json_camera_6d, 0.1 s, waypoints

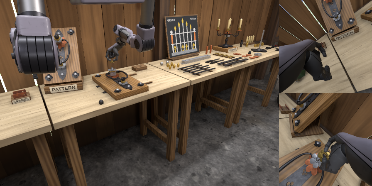R -200 -230 1310, -6 98 20, -86 -15 49, 9, tips 16 29 109, 22 60 110, 5 45 63, -12 43 56, -28 40 51. L -498 -71 855, 3 90 43, 61 33 -72, 18, tips 16 -23 109, 23 -69 110, 5 -43 74, -11 -40 66, -27 -38 59. Base. Camera 1323, -3 -90 -43
{"right": {"position": [-0.200, -0.230, 1.310], "rotation": [-0.511, 0.139, -0.848, -0.857, -0.154, 0.491], "gripper": 0.009, "thumb": [0.016, 0.029, 0.109], "index": [0.022, 0.060, 0.110], "middle": [0.005, 0.045, 0.063], "ring": [-0.012, 0.043, 0.056], "little": [-0.028, 0.040, 0.051]}, "left": {"position": [-0.498, -0.071, 0.855], "rotation": [0.794, -0.280, 0.540, 0.608, 0.326, -0.724], "gripper": 0.018, "thumb": [0.016, -0.023, 0.109], "index": [0.023, -0.069, 0.110], "middle": [0.005, -0.043, 0.074], "ring": [-0.011, -0.040, 0.066], "little": [-0.027, -0.038, 0.059]}, "base": [0.000, 0.000, 0.000]}

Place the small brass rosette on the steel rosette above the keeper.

{"right": {"position": [-0.204, -0.202, 1.308], "rotation": [-0.578, 0.120, -0.807, -0.813, -0.165, 0.558], "gripper": 0.000, "thumb": [0.018, 0.042, 0.103], "index": [0.021, 0.047, 0.103], "middle": [0.005, 0.045, 0.063], "ring": [-0.012, 0.042, 0.056], "little": [-0.027, 0.040, 0.051]}, "left": {"position": [-0.498, -0.071, 0.855], "rotation": [0.794, -0.286, 0.537, 0.607, 0.327, -0.724], "gripper": 0.019, "thumb": [0.016, -0.023, 0.109], "index": [0.023, -0.069, 0.110], "middle": [0.005, -0.044, 0.074], "ring": [-0.012, -0.040, 0.066], "little": [-0.028, -0.039, 0.058]}, "base": [0.000, 0.000, 0.000]}
